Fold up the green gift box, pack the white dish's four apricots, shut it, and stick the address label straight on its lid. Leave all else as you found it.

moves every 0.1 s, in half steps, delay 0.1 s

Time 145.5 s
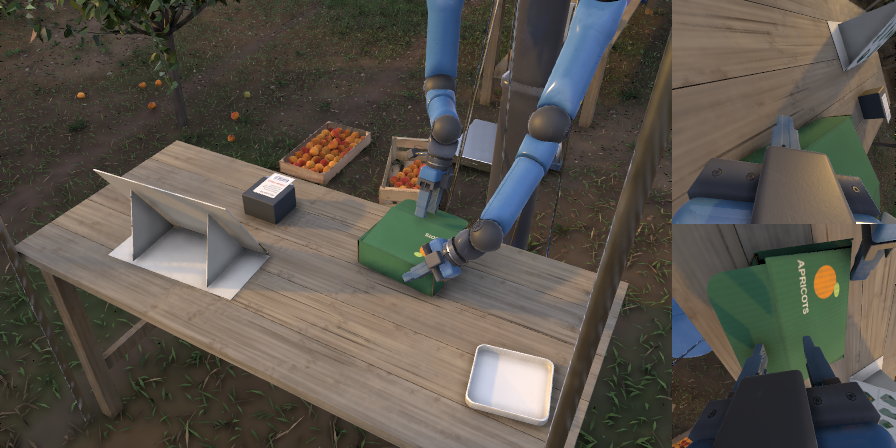C538 R548748585478593471444464426053e567703680 L531763537424565510467449580000e619685584

hold
R500500498
hold
hold
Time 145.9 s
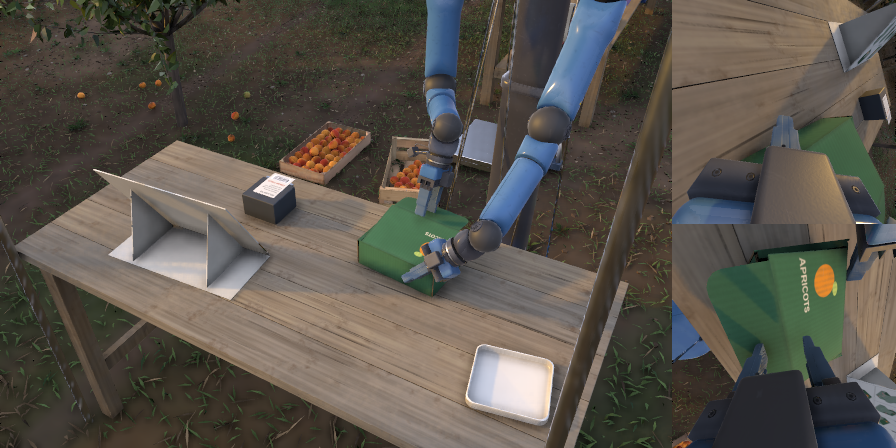C538 R548748585478593470444463426053e567704681 L531763536424565510467449579000e619685584

R502500502 L502500502
R502502500 L501500504
hold
hold
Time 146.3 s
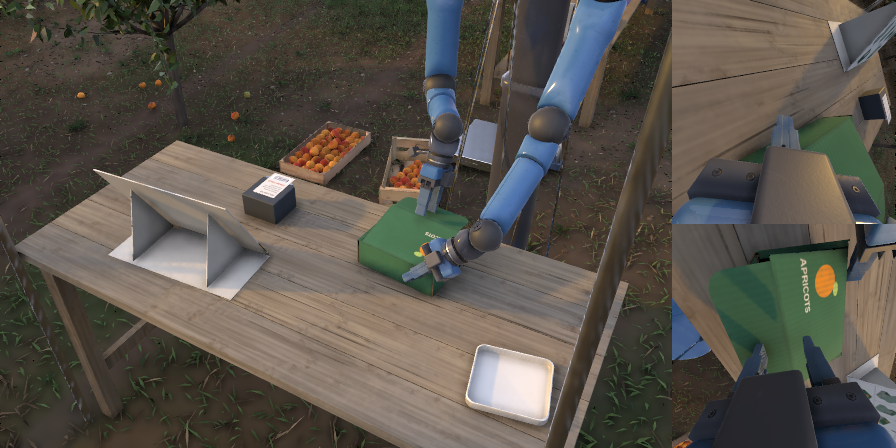C538 R548748585478593470444463426053e567704681 L531763537424565510467449579000e619685585

hold
R502506502495500503500 L504498503
R504510503493500505500 L507498507
R505514505493500505500 L511500510
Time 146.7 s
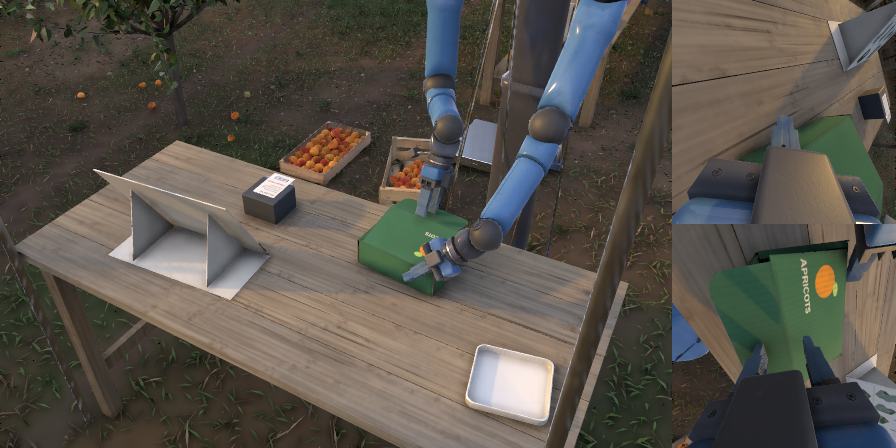C538 R548749585476592468445460427053e567704683 L531763538424565510467449579000e620687586

R505516505491500505500 L512500512
R504516503491500507500 L511498510
R504516501493498505500 L509500509
R500520498493500505500
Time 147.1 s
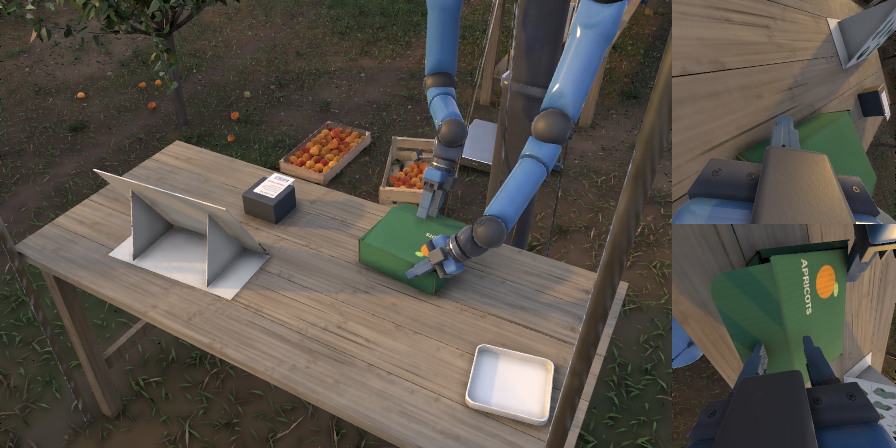C538 R549752586472589463447454429053e567704687 L533763539424565510467449579000e623689589

R498524498493500505500
R497524495489500509500 L502502502
R495522495482500514500
R495514495475500519500
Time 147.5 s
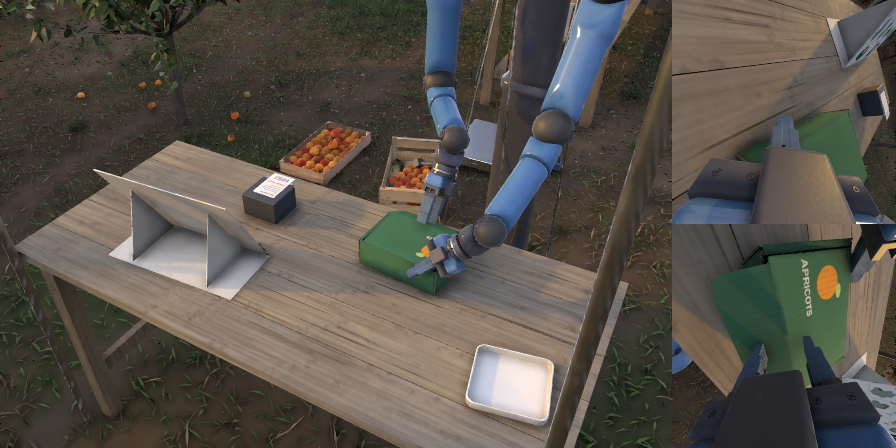C538 R549758585466583455450444434053e568704691 L534762540424564510467449579000e624690590

R497506495475500519500
R495494493480500515500
R493482489486500510500
R490474484497500504500
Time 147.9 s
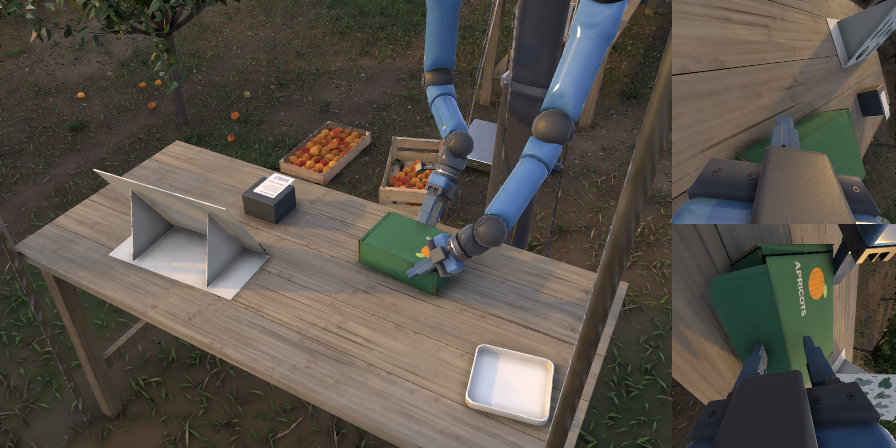C538 R548757585459572444457430442053e567704696 L534762540424564510467449579000e624690590

R488470484506502497500
R488472484509502491500
R491478489509500491500
R495488495507500495500
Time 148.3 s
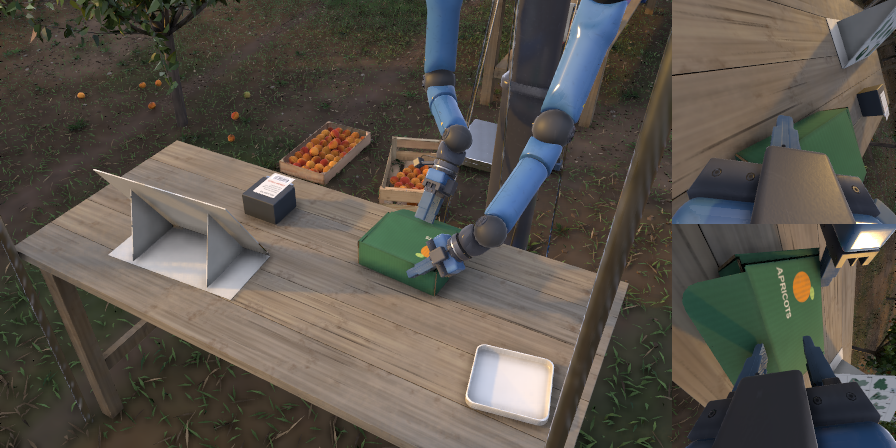C538 R546752581461576447454435440053e568704693 L534762540424564510467449579000e624690590

R498496498 L502504502500500500500
hold
hold
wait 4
R505504507505498497500
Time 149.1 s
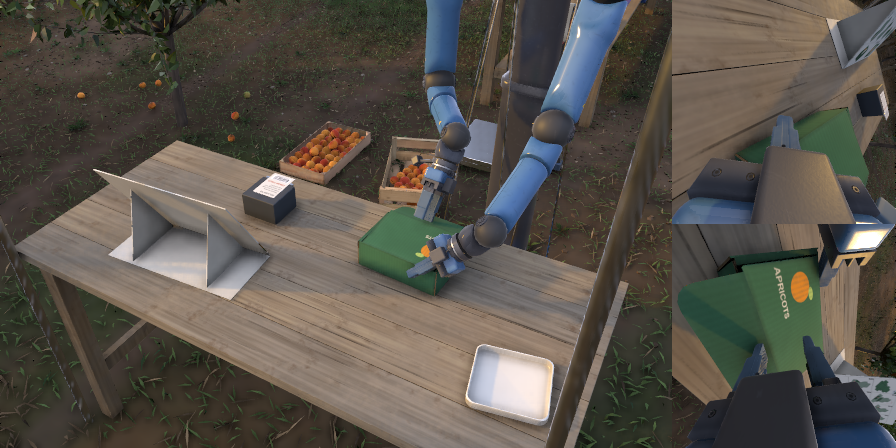C538 R546751581462577449454436438053e568704691 L534762540424564510467449579000e624690590

R510510516509496495500
R511516522509496493500
R513518524509498491500
R508522515509498495500
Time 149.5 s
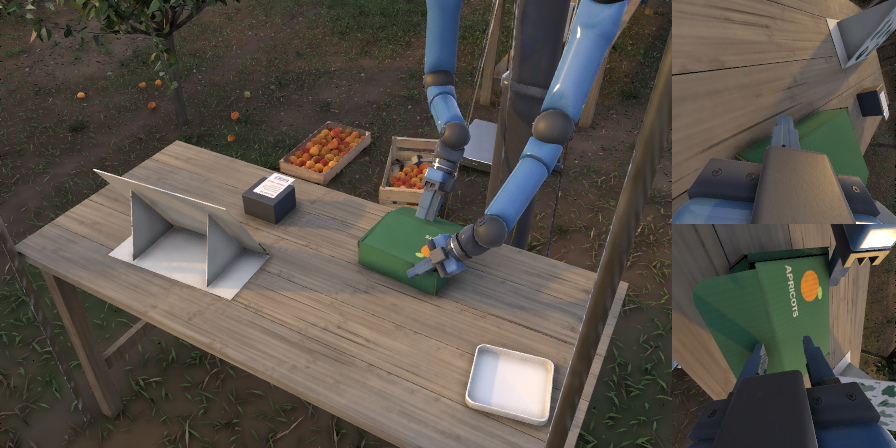C538 R548753585467582453453442434053e568704692 L534762540424564510467449579000e624690590

R501526504504498499500
R496526497498500500500
R495524493494500503500
R495516491489500509500
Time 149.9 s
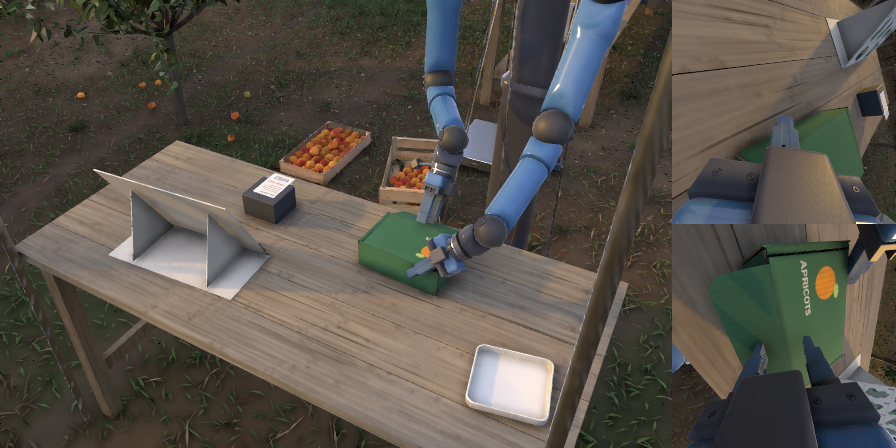C538 R548758585468583454452444432052e568704692 L534762540424564510467449579000e624690590

R495508491486500510500
R493504489489500509500
R490502486
R488498484
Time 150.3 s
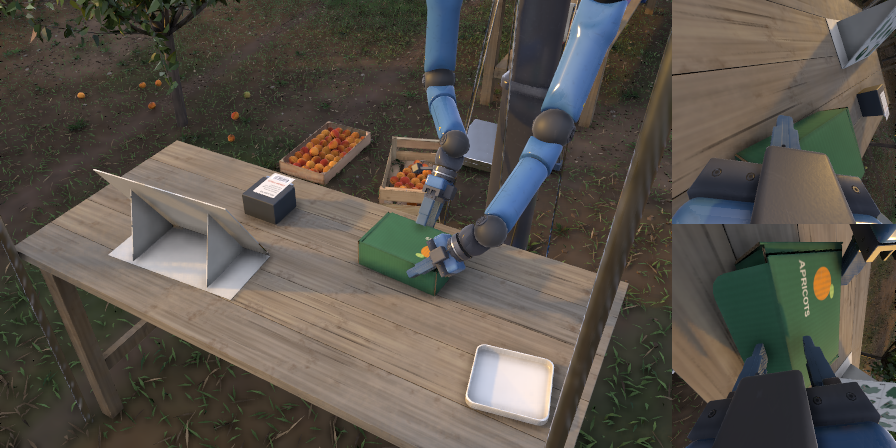C538 R548759585463577448456436437053e568704694 L534762540424564510467449579000e624690590

R488494482502500498500
R492490483503500496500
R492486483502500498500
R492486487502500498500
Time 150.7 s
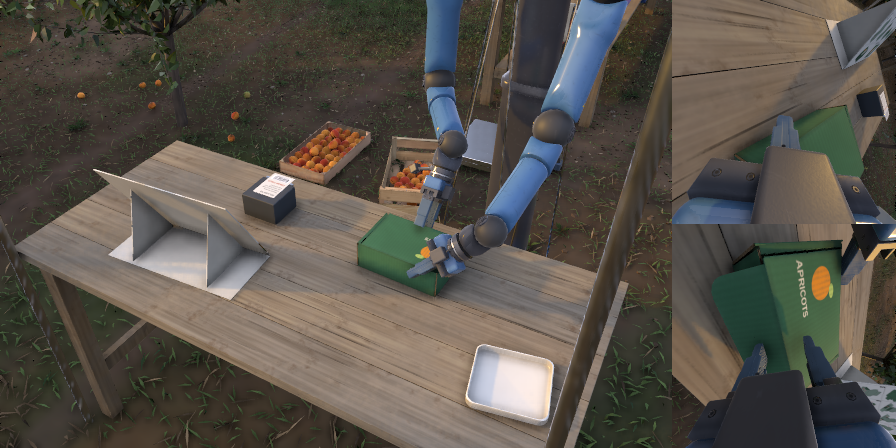C538 R546758583465579450455439435054e568704692 L534762539424564510467449579000e624690590

R494486487503500496500
R493486489505502497500
R493488489505502497500
hold
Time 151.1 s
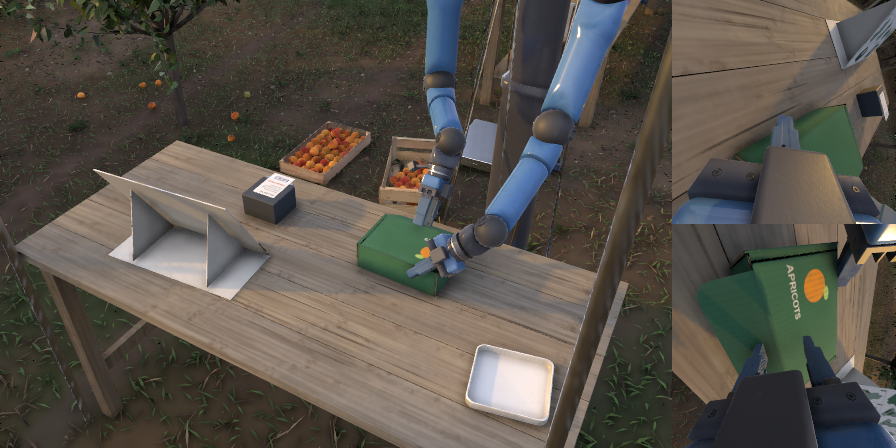C538 R545755581467582454453443432053e567704688 L534762539424564510467449579000e624690590

hold
R498498498
hold
R500500500498500500540
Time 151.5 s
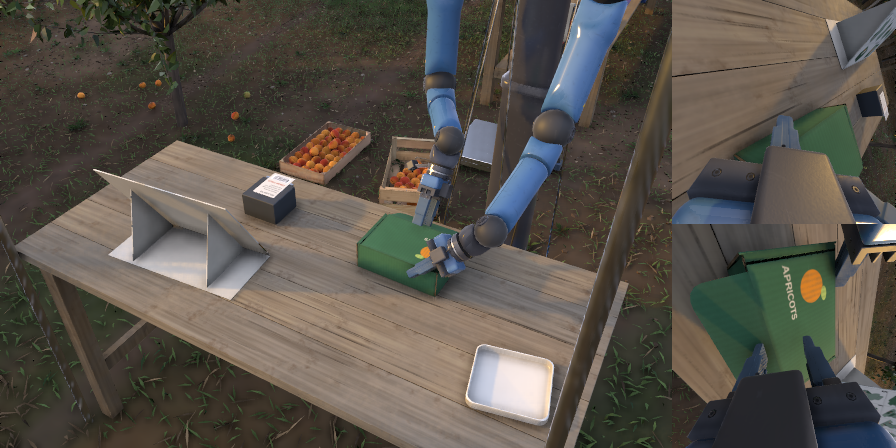C538 R545755581468583454453444432053e567704687 L534762539424564510467449579000e624690590

R511504510496498501540
R526508520495498505540
R538512532493496507540
R544512534489494507535
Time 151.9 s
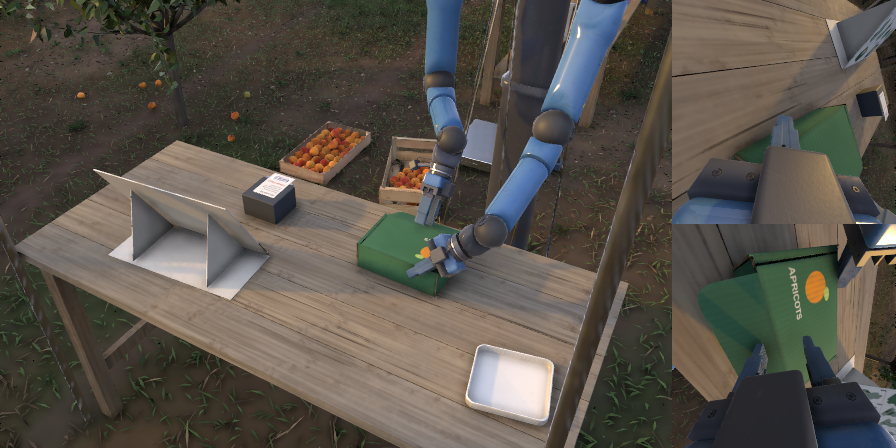C538 R548756583467581452454442433059e568704691 L534762539424564510467449579000e624690590

R531522523491496505500
R512530504495498503500
R496520487
R487500478502500498500
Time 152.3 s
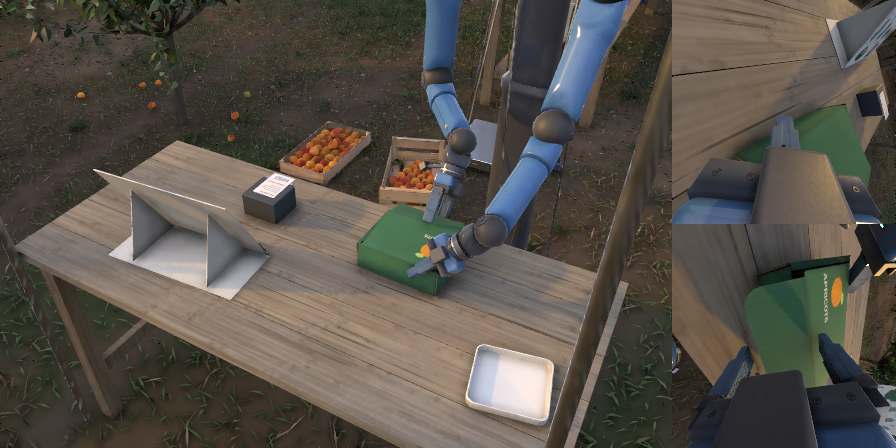C538 R554761587465577446459436435094e567704697 L534762540424564510467449579000e624690590

R487478478507500495500
R489462480509500493500
R483460475511500493500
R480466469511500493497
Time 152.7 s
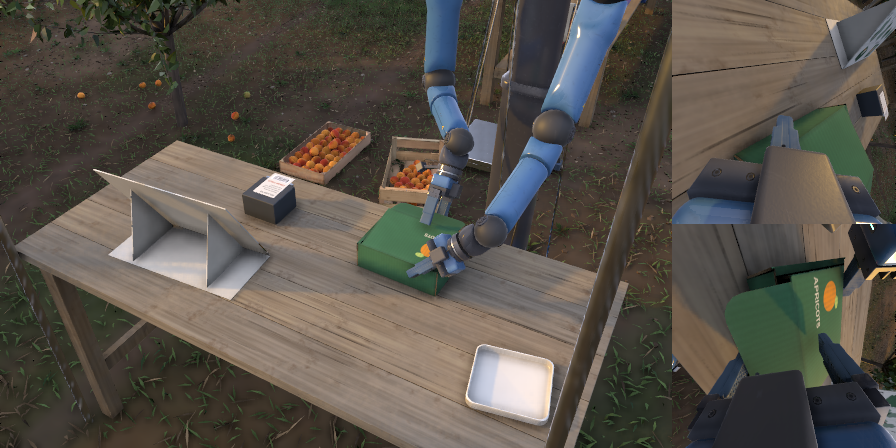C538 R552756583467580449457440433094e568704693 L534762540424564510467449579000e624690590

R475476462509500493500
R473488460509500493490
R472496458511500491500
R474502458513500492492
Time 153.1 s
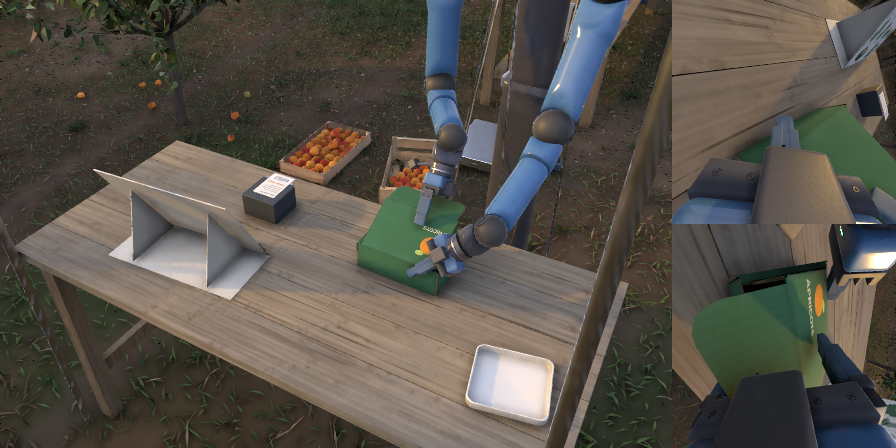C538 R547751575472585455454447428084e567704681 L534762540424564510467449579000e624690590

R472504456513502492500
R470518453516502490490
R470520455513502492490
R475522464509502495490
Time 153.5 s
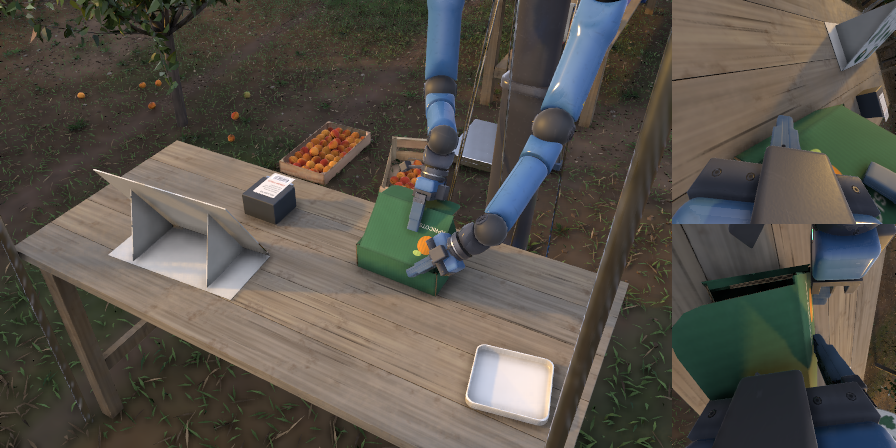C538 R541748566476589461453454425080e564700666 L533760539424564509467449579000e623689589

R482516473507504495490
R492510487507504495482
hold
hold
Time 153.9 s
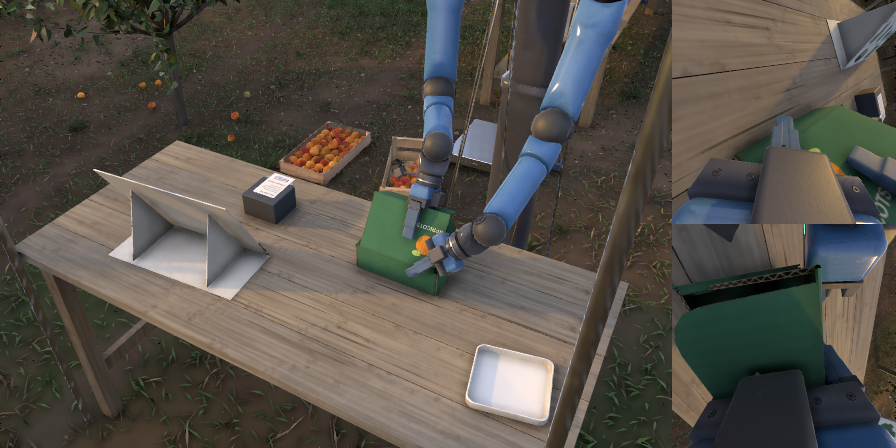C538 R538749563476589461453454425077e564700664 L533760539425566512466447578000e622689588

hold
hold
hold
hold
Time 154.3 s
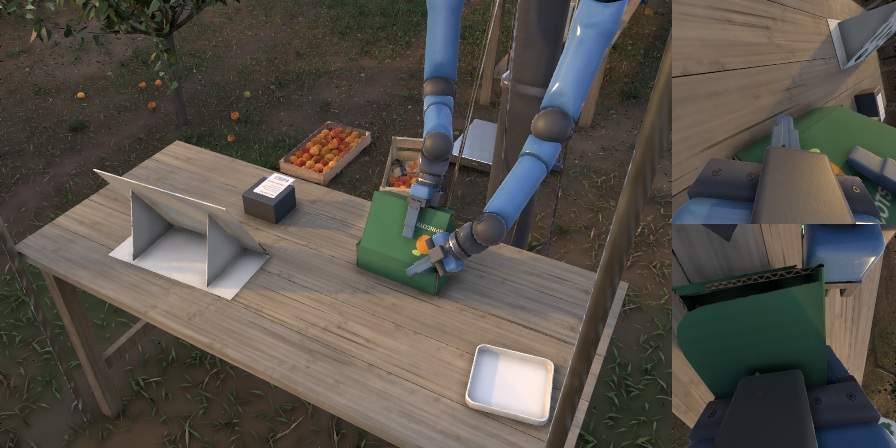C538 R538749562475588460453453425073e564700664 L533760539426566512465447577000e622688588

R497512494502502500500 L510522499493496505500
R495510491491502505500 L514520488493492505500
R495508491484502510500 L519520480491490505500
R493506491480500513500 L519516480491490507500
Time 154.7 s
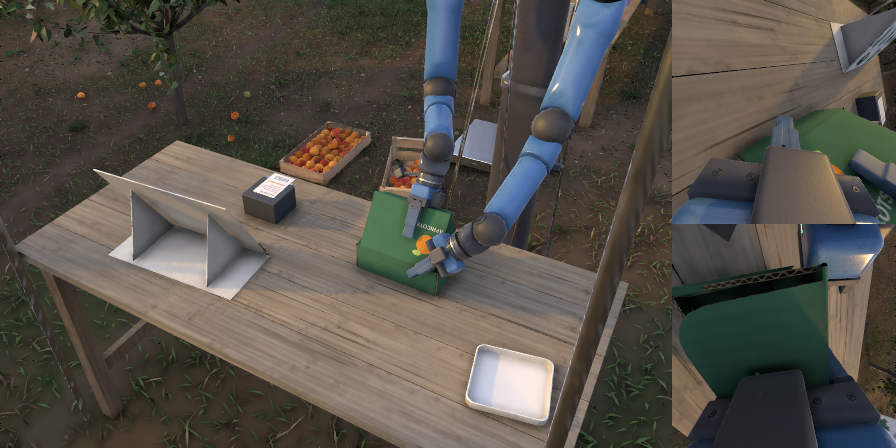C538 R538749562472585455455447428070e564701667 L534761537426566509462447576000e623689588

R493502491475500517500 L512510488
R495500493473502518500 L506504497
R495500493473500518500 L502500502495500503500
R495498493471500518500
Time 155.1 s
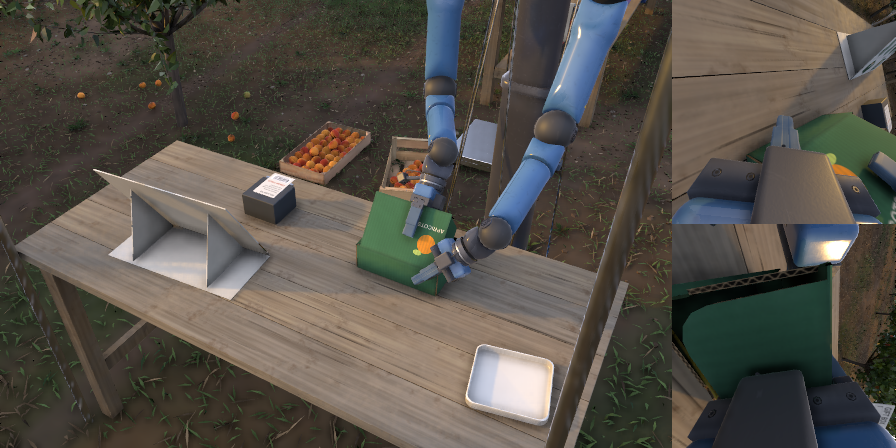C538 R537749560462570439463429441068e566703675 L536763534424565504459448575000e625690589

R497500495473500518490 L500498500
R499500496478500515527
R500500498489498509500
hold
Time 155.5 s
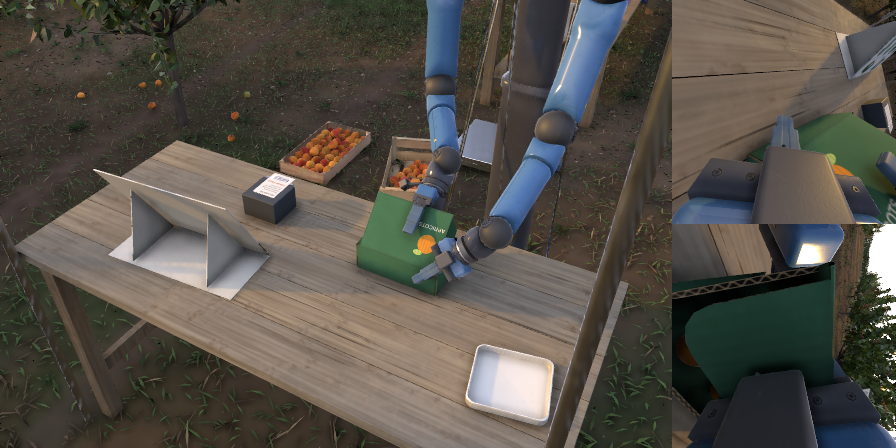C538 R536749559455551427472414457067e567703680 L536763534424565503460449576000e625691590

R500502500
hold
hold
R500500500
